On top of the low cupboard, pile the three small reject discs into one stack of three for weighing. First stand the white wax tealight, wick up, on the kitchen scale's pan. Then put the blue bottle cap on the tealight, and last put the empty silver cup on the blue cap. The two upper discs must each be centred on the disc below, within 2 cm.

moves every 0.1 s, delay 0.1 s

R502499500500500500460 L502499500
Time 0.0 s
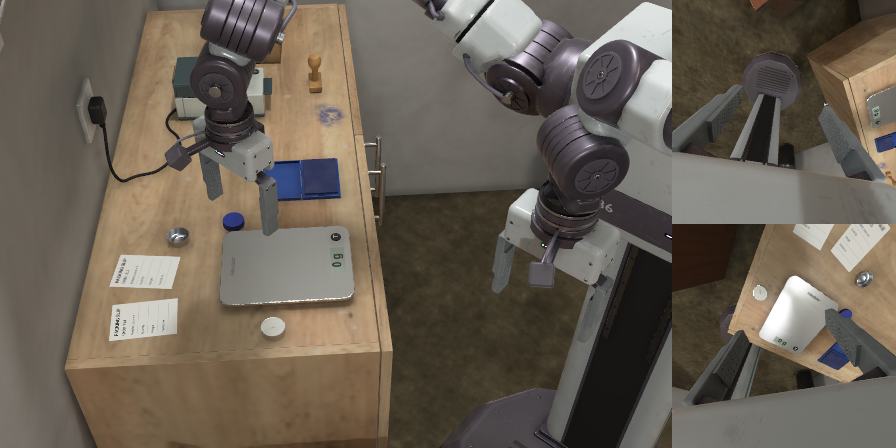C544 R460695456500600500425500566104e490603506 L555683399500600500425500566104e588596351

R502502499500500500460
R504508497500499500460
R507519492500497500460
R510530487500495500464 L501500500
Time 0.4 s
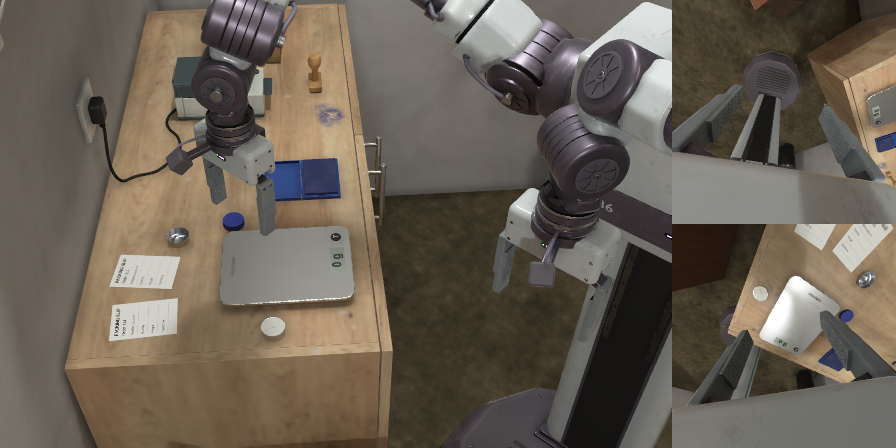C544 R461698455500600500424500565082e489604505 L555683399500600500425500566104e588596351

R512542483500494500500
R513551480500493501500
R514555480499492501500
R513556480499492501500
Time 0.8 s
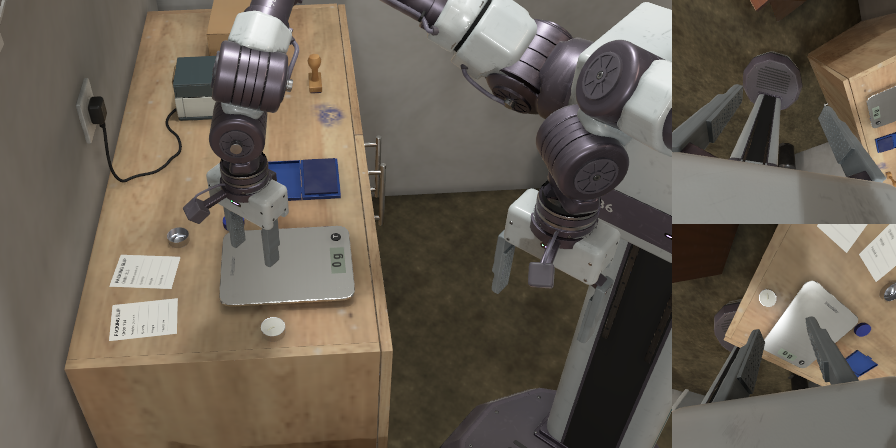C544 R465717448500600501419500558055e482610496 L555683399500600500425500566104e588596351

R512551484499493500500
R509545487499494500500
R506533492499495500500
R504522496
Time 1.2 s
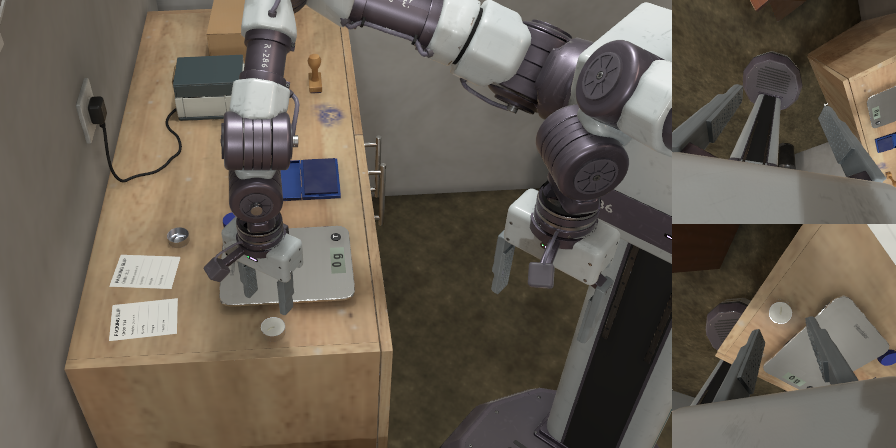C544 R469734443500600501414500551055e477619486 L555683399500600500425500566104e588596351

R503511498
R502504499
hold
hold
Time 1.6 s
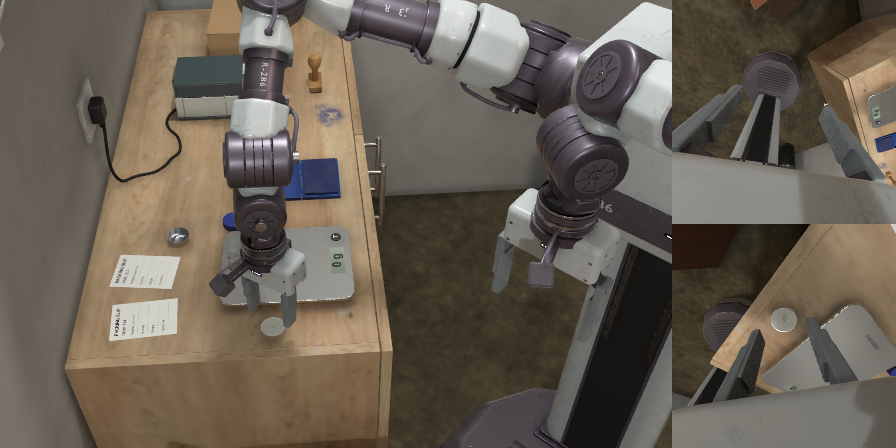C544 R469738442500600500414500550055e476621484 L555683399500600500425500566104e588596351

hold
hold
hold
R502498500
R503498500
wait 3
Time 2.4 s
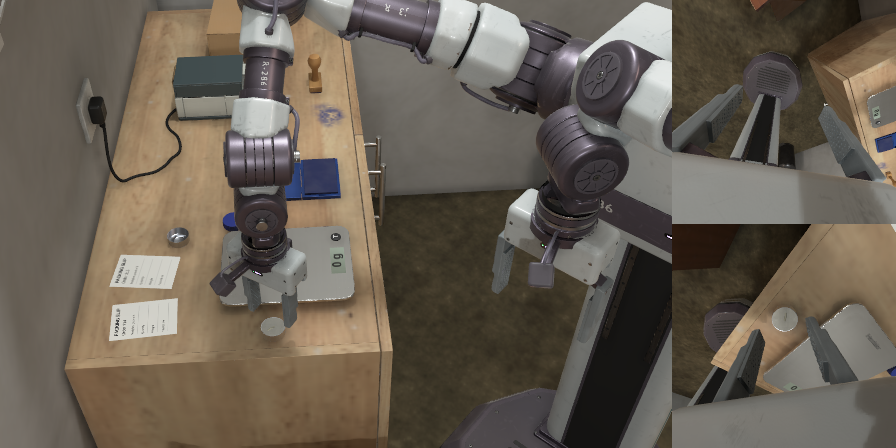C544 R469737442500600500414500550055e476620484 L555683399500600500425500566104e588596351

R501502500
R501506501500499500500
R501512501
R501517501
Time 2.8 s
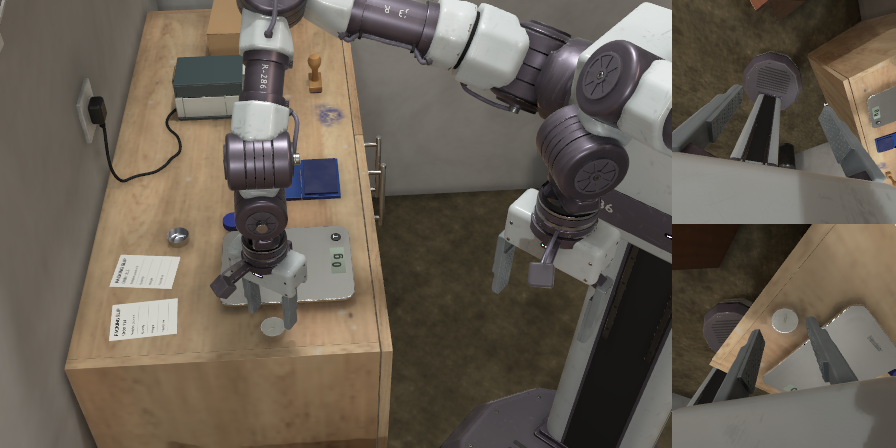C544 R469740443500600500413500550055e476622484 L555683399500600500425500566104e588596351

R501518501
R501515500500500501500
R501510500
R501506500500500501481
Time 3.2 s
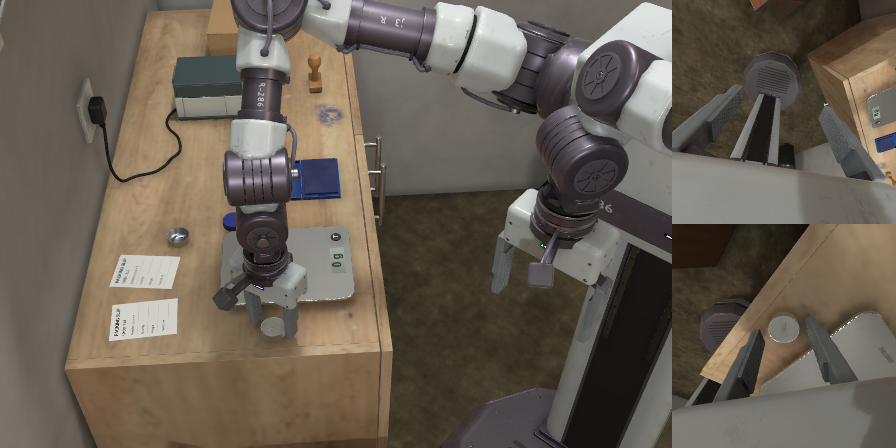C544 R469746442500600500413500550055e475626481 L555683399500600500425500566104e588596351

R501503501
hold
hold
hold
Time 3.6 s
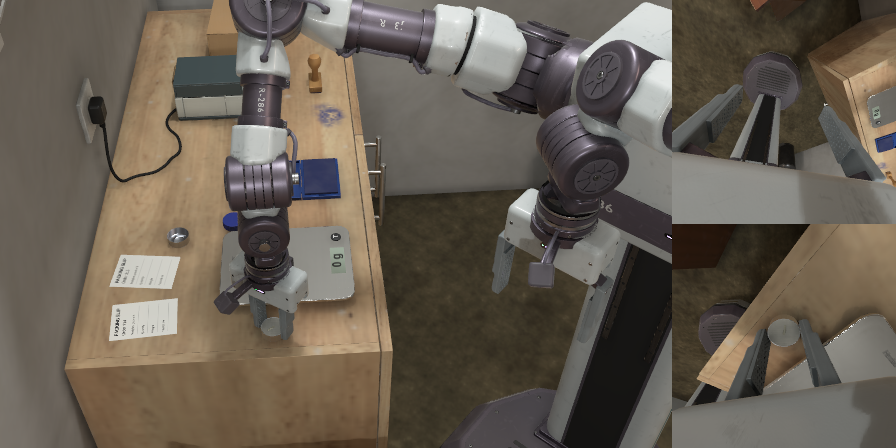C544 R469747443499600500413499550037e474626481 L555683399500600500425500566104e588596351

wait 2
R502494500
R502487501
R501477506
R501470514
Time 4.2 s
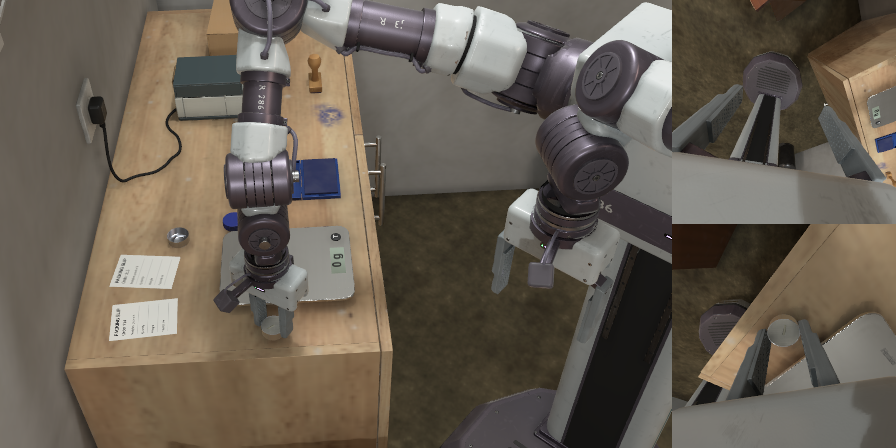C544 R469744443499600500413499550037e475624483 L555683399500600500425500566104e588596351

R500471530
R500478545
R500490554500500499500
R500498555
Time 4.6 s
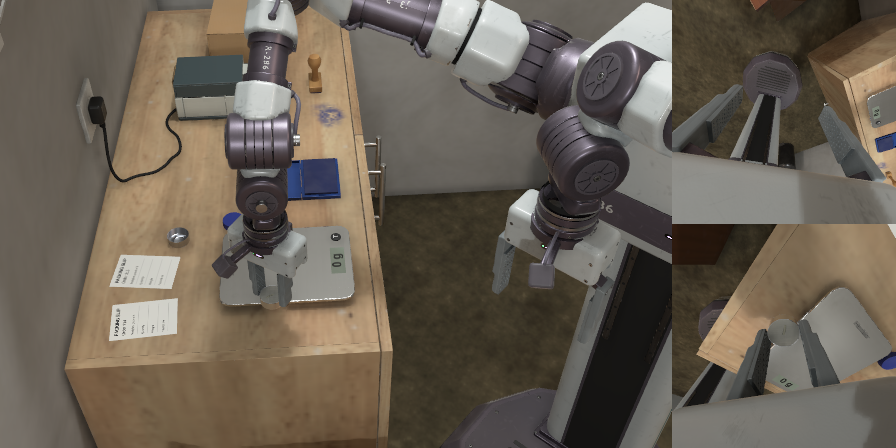C544 R469735455499600500413499550037e480622502 L555683399500600500425500566104e588596351

R501502548
R501502539
R501501527
R501501518e508512518
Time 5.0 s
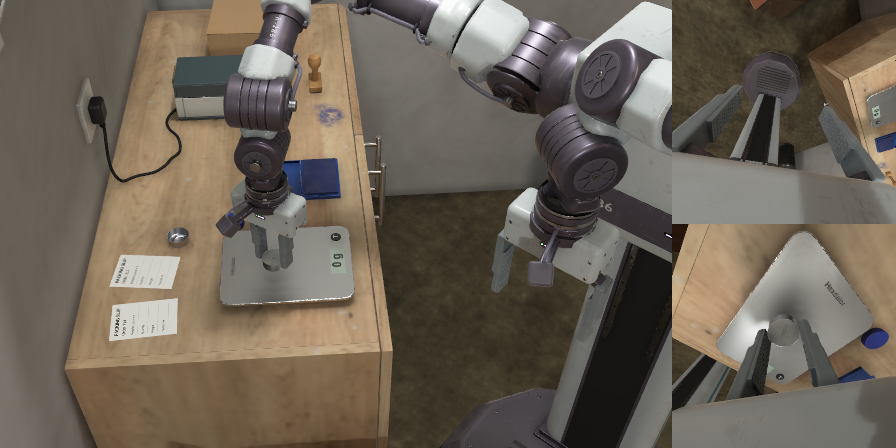C544 R469735472500600499413501550037e487629519 L555683399500600500425500566104e588596350

R501500510
hold
hold
hold
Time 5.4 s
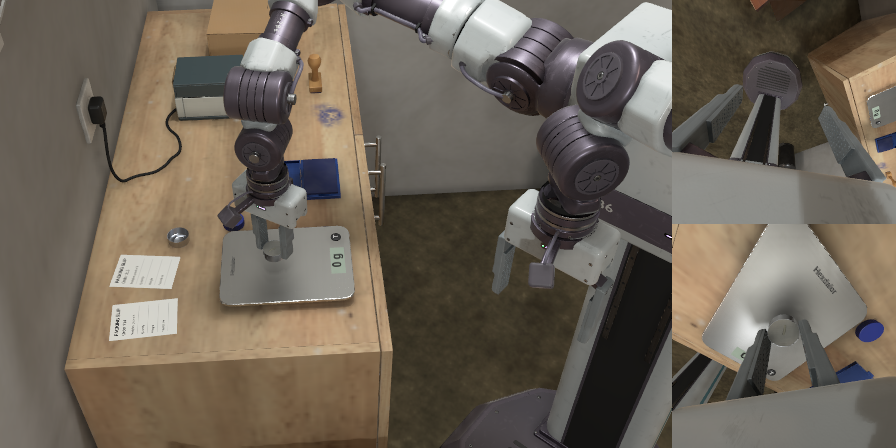C544 R468736475500600500413500550037e488631521 L555683399500600500425500566104e588596350

hold
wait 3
R502498501
hold
hold
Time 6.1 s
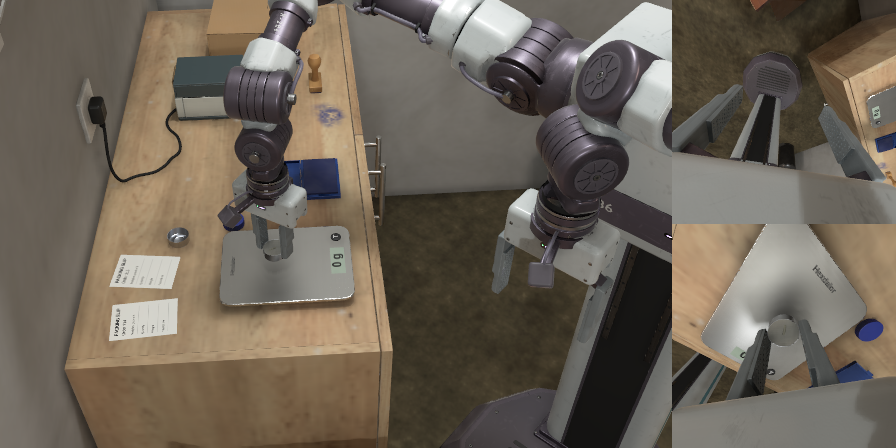C544 R469736475500600500413500550037e488630522 L555683399500600500425500566104e588596350

R501499501
hold
R501502501
R502506501
R502511501500501500500
R501514500
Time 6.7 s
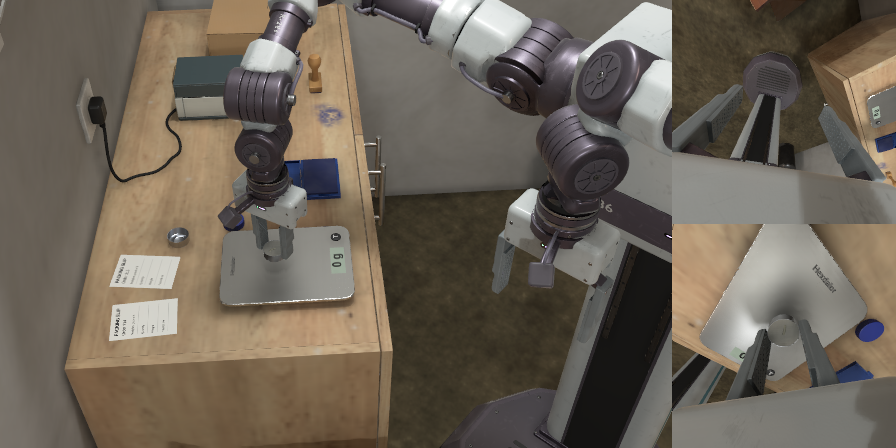C544 R469737475500600500413500550037e487632521 L555683399500600500425500566104e588596350

R500513500
R501509500
R502505500
hold
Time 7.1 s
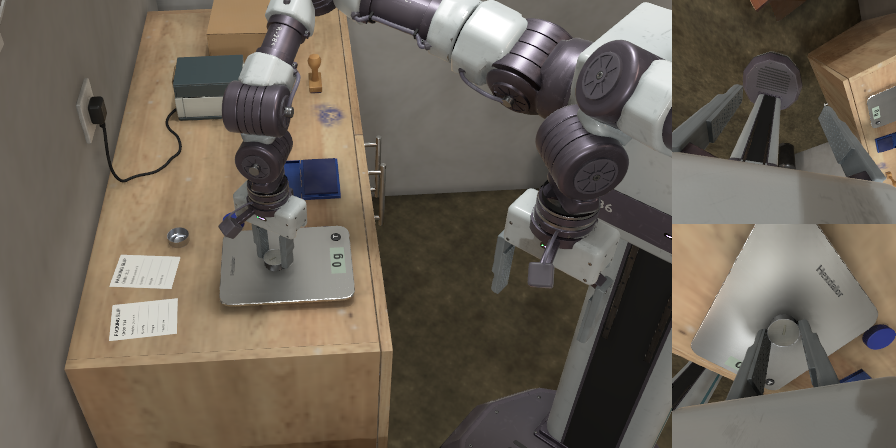C544 R468742475501600500414500550037e486635520 L555683399500600500425500566104e588596350

R501500501499500501518
R501499501
hold
hold
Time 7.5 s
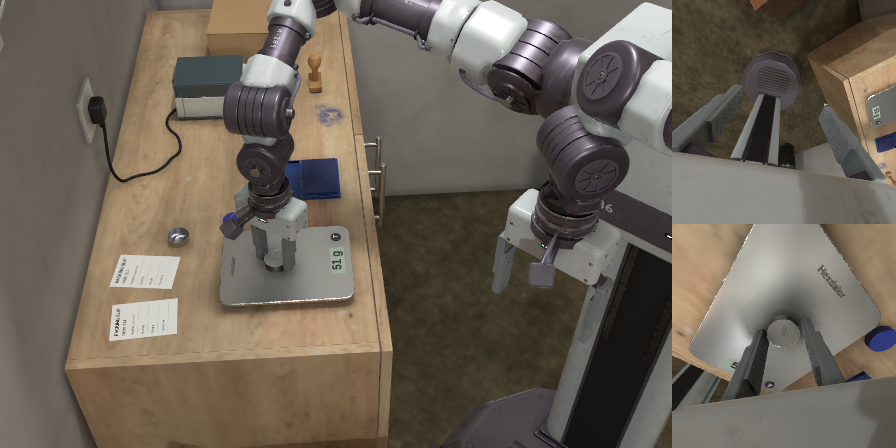C544 R468743475500600499414500550051e487636522 L555683399500600500425500566104e588596350

hold
R502498500
hold
hold
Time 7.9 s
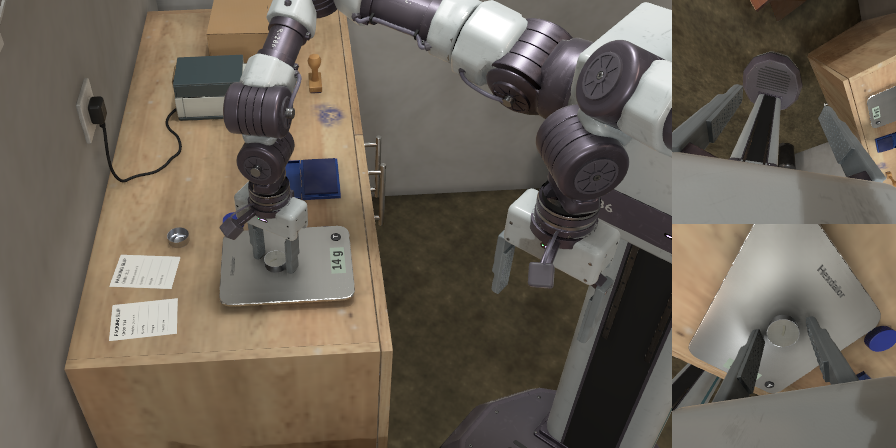C544 R468743475500600499414500550055e487636521 L555683399500600500425500566104e588596350

hold
R501493501
R500487502
R496478508500497500500
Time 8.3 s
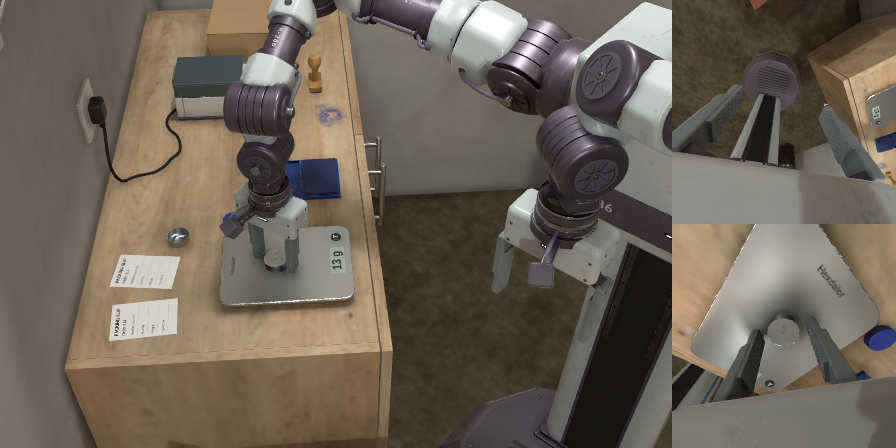C544 R468741475500600499414500550055e487635522 L555683399500600500425500566104e588596350

R490475517501493500500
R480481531501488500500
R472492542501484500500
R468502547500482500500
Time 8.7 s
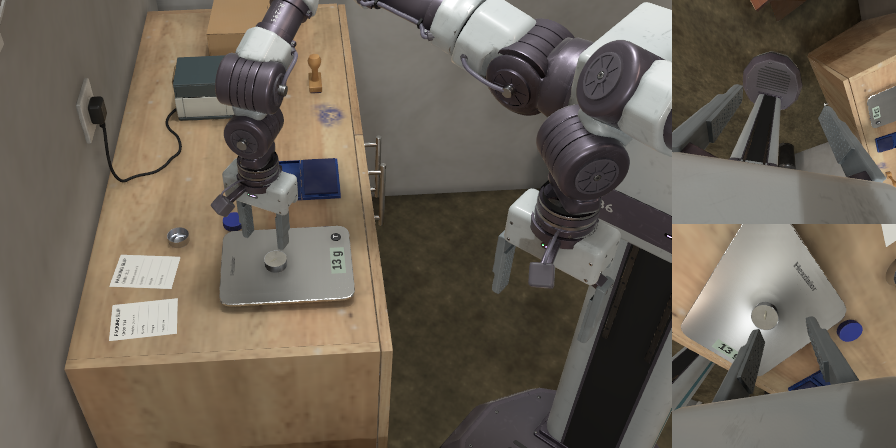C544 R461734485500600500408500538055e491626524 L555683399500600500425500566104e588596350

R469505545500482500500
R474506539500484500500
R479504531501487500500
R486503523501490501500
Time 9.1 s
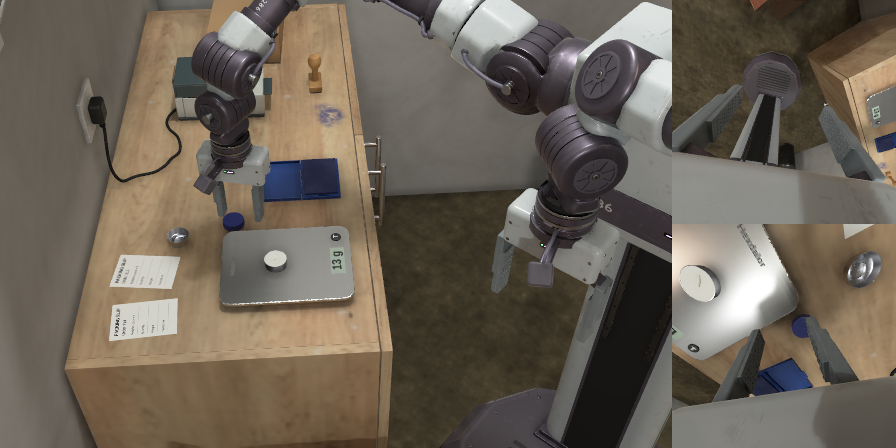C544 R450737500501600500402501518055e491625525 L555683399500600500425500566104e588596350

R491501514500494501500
R497500508500497501500
hold
hold
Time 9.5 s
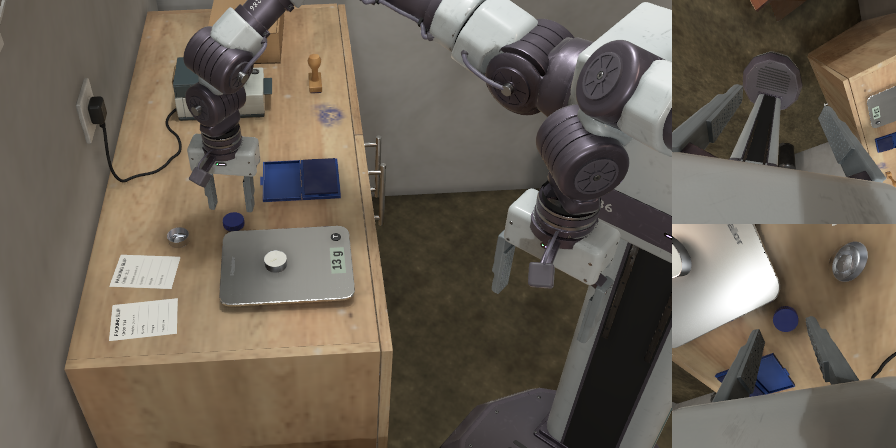C544 R448737504500600500401500512055e491625525 L555683399500600500425500566104e588596350

hold
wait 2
R501499499
hold
hold
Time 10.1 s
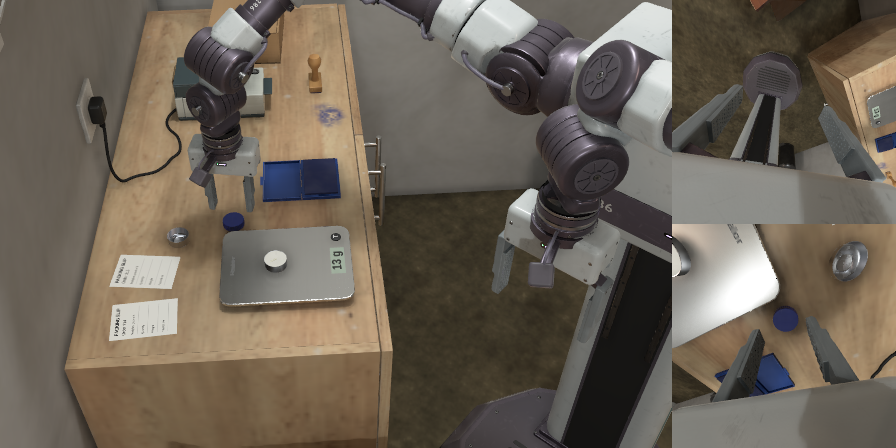C544 R448737503500600500401500512055e491626525 L555683399500600500425500566104e588596350

R502499500
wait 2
R502502501
R502506502
R501513503
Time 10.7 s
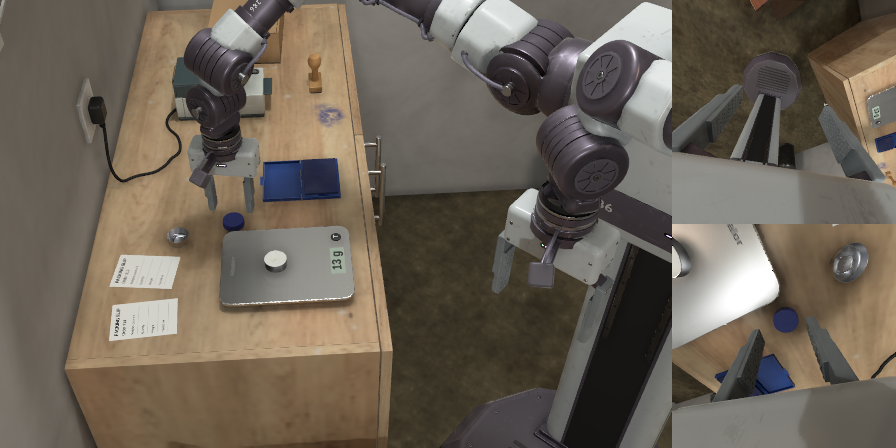C544 R448738503500600500401500512055e491627525 L555683399500600500425500566104e588596350

R501517503
R501518502
R501515501
R501510501
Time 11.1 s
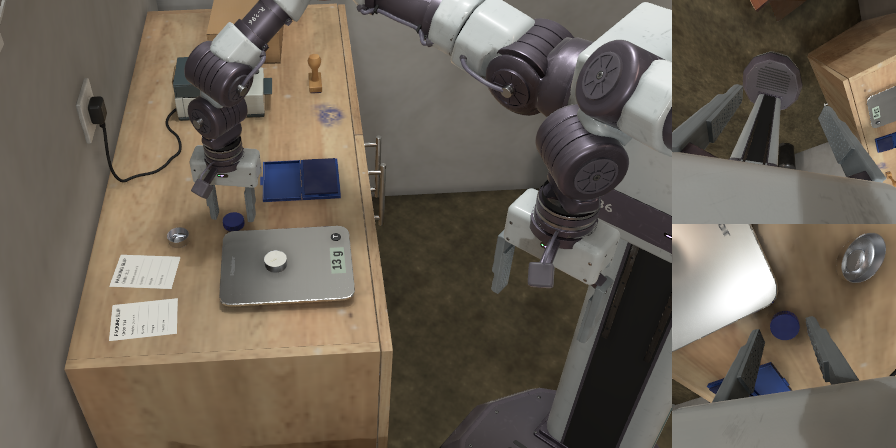C544 R448745504500600500401500512055e490633525 L555683399500600500425500566104e588596350

R501506500500500500481
R501503500
hold
hold
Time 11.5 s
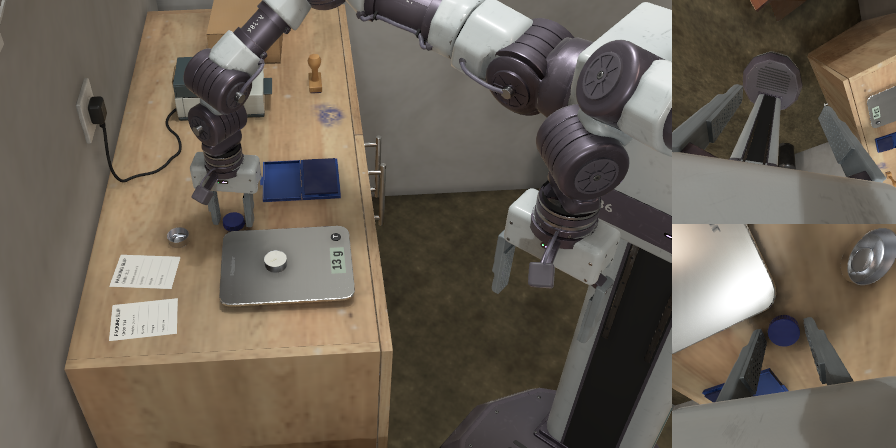C544 R447747504501600500401501512042e489635525 L555683399500600500425500566104e588596350

R502499500
hold
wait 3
R502494501
R503488501
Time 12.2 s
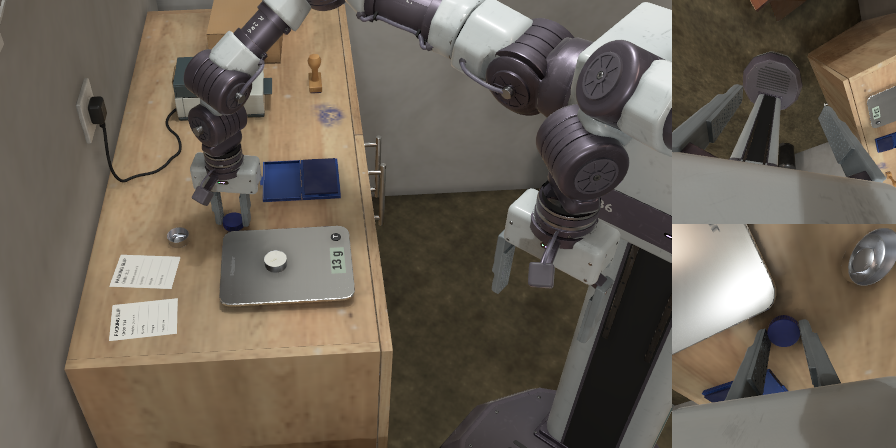C544 R448747504501600500401501512038e490635525 L555683399500600500425500566104e588596350

R503476499
R506469495e504470496
R512463485
R521465475
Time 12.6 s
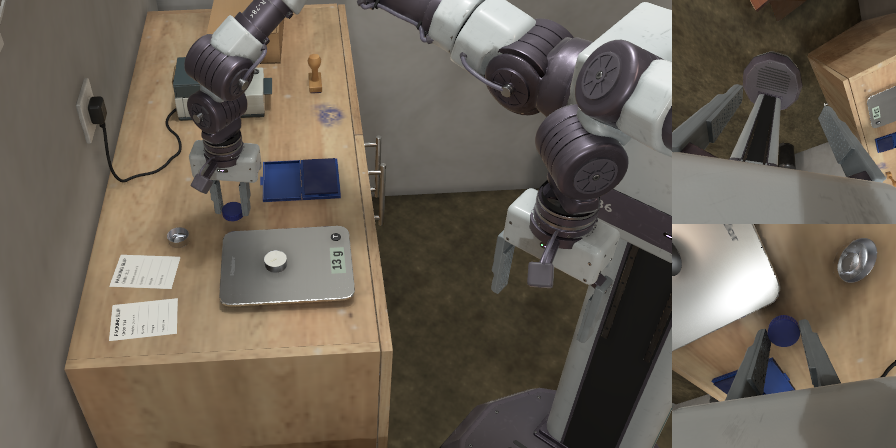C544 R449737502500600500401500512038e491624524 L555683399500600500425500566104e588596350

R527476465499500501500
R531489459
R533498457
R531501460e491511493
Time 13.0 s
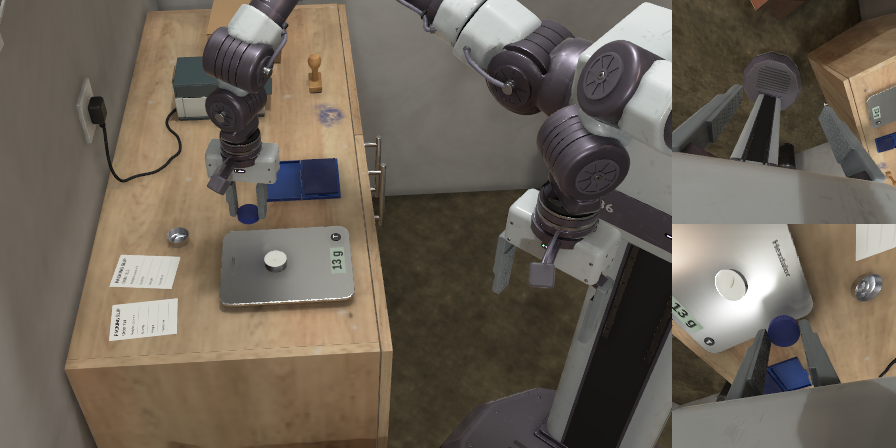C544 R460731488499600500401499512038e492621524 L555683399500600500425500566104e588596350

R527501466
R522501473
R516501481
R511500488
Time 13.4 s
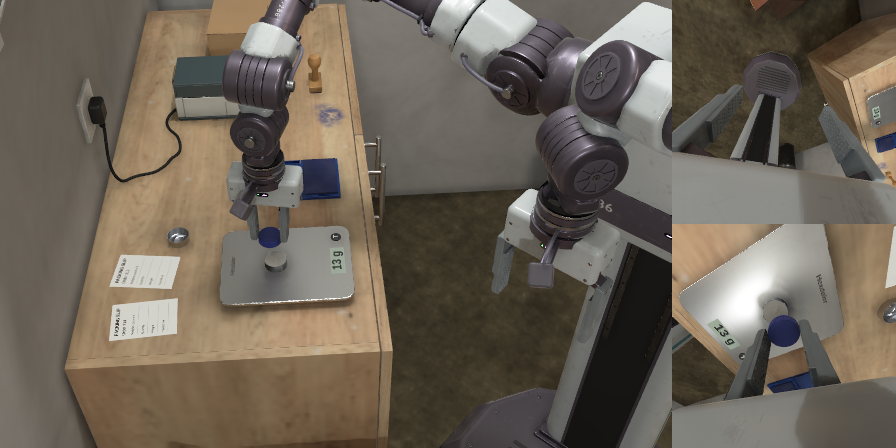C544 R468732477499600500401499512038e489624521 L555683399500600500425500566104e588596351

R506499494
hold
hold
hold
R501504499
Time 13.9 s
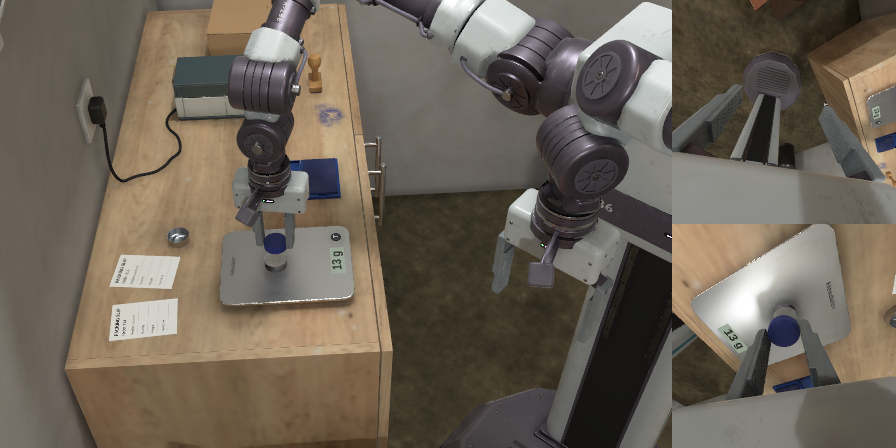C544 R469732475499600500401500512038e489625521 L555683399500600500425500566104e588596350

R501510499
R501515499500500499500
R500515500
R501512500
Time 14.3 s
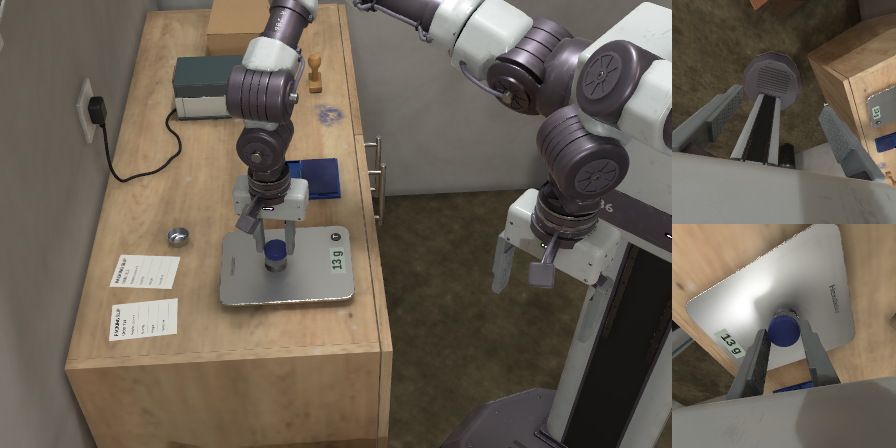C544 R469737474501600500401501512038e487629520 L555683399500600500425500566104e588596350

R502508500
R501503500
R501501501501500501517
R501500501
